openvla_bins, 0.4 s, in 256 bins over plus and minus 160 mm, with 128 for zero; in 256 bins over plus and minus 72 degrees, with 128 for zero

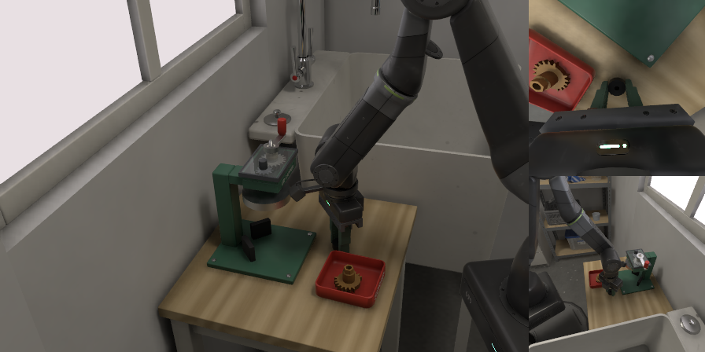R 155 138 1174, 7 85 53, -30 -49 82, 30. Camera 761, -7 -85 -53

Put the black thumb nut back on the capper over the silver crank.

125 101 112 127 117 121 0
